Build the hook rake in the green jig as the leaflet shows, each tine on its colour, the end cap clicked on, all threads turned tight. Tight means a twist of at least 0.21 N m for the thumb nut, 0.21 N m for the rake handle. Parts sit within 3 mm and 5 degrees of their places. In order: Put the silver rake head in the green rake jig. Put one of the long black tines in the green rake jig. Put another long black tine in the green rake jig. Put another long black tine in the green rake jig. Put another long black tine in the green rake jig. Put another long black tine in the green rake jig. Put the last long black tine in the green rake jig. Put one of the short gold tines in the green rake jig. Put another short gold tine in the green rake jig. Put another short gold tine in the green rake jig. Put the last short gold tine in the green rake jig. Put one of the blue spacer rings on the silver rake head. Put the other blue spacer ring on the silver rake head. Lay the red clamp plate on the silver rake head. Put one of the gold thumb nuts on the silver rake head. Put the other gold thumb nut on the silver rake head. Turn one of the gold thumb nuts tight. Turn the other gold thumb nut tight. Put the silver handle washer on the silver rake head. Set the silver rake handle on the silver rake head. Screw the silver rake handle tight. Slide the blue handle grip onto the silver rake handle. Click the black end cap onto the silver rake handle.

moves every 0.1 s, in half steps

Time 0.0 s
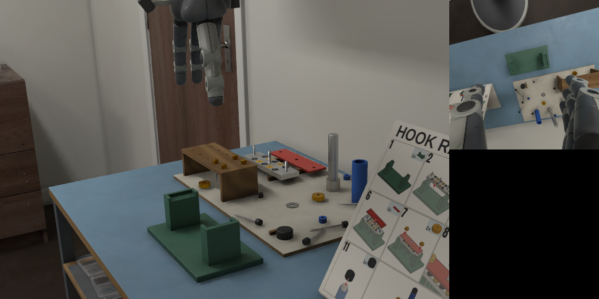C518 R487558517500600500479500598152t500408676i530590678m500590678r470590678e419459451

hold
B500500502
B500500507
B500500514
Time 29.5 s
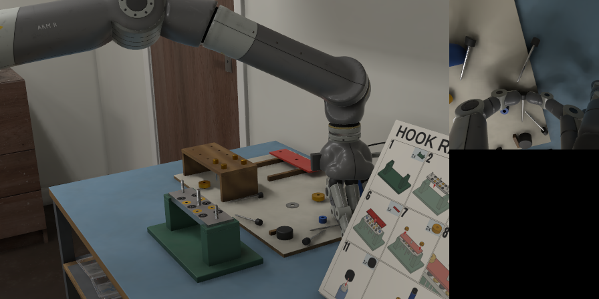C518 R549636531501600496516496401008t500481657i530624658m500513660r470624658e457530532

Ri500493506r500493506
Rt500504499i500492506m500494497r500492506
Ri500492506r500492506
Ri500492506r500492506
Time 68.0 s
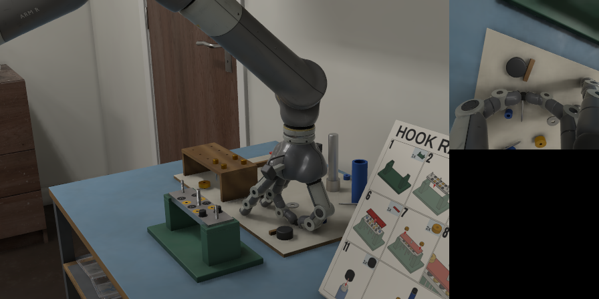C518 R526635536497600504430495571007t500483657i530612667m500512659r470611668e455506508

R503478497i500492505
R498454496i500492505
R480434496i500492505
R460428495
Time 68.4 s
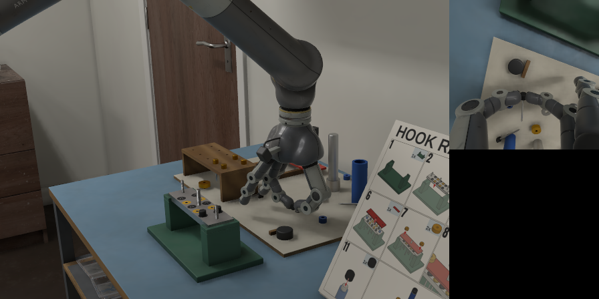C518 R524625535497600503430496571007t500483657i530602673m500512659r470606671e452499507

R442426491
R429428489
R424430489
R424436489499498502500
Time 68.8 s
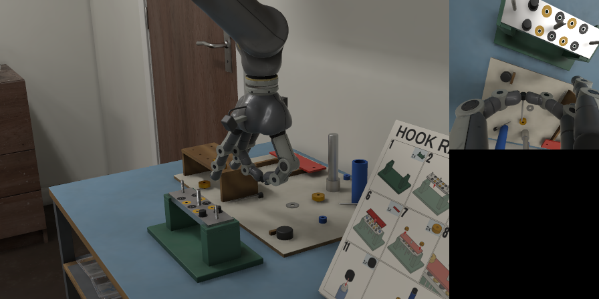C518 R508609533498600503430497571007t500483657i530600675m500512659r470606671e439480504

R435450494489492501500
R449464497476484498500
R453470500466476498500
R452470499458472497500
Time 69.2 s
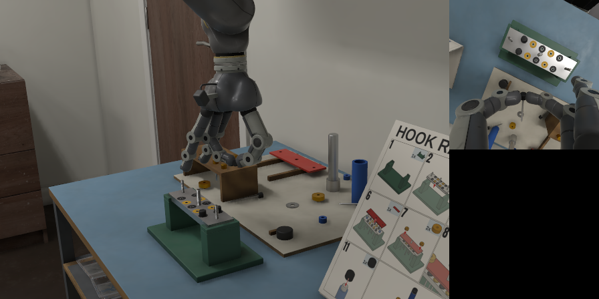C518 R496601532501599484421511560006t500483657i530600675m500512659r470606671e428469511

R453470498456472497500
R452472499453472500500
R452474499452474502500
R450476498451474503500
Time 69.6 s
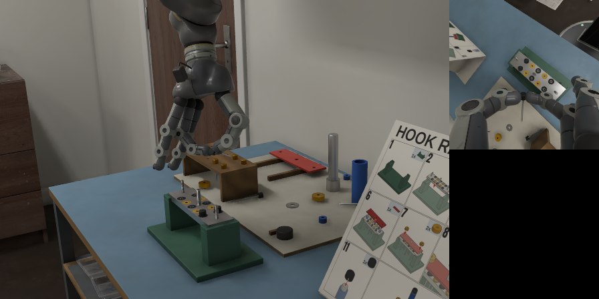C518 R486594530508588453411527535006t500483657i530600675m500512659r470606671e419466524

R450478498451474506500
R450480498451476506500
R450484498450478508500
R450488498450480511500
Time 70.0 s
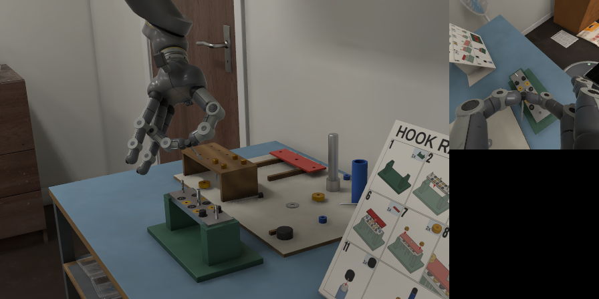C518 R475590529515567428405530508006t500483657i530600675m500512659r470606671e415467536

R450492498449482512500
R450496498449484512500
R453504498449486515500
R456514497449488515500
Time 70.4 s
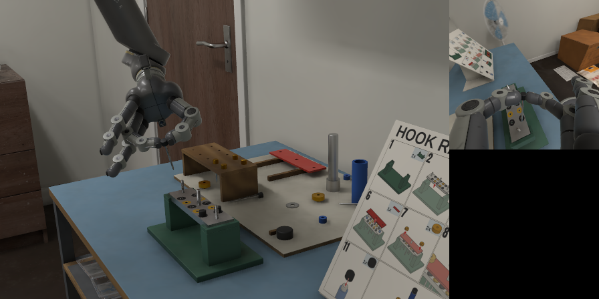C518 R464589527519539410403518487006t500483657i530600675m500512659r470606671e414476551

R466526498449490515500
R474534497452494515500
R486534499461496512500
R494528501474496510500
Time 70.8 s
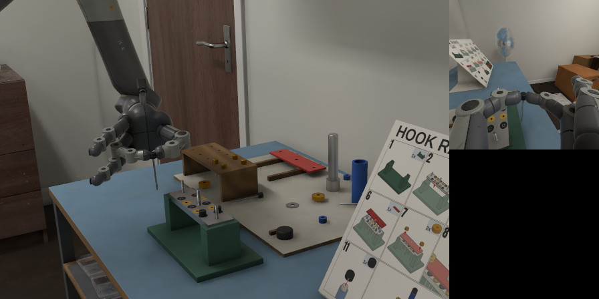C518 R460595527521511403402502479006t500483657i530600675m500512659r470606671e416494568

R497516500485498506500
hold
hold
hold
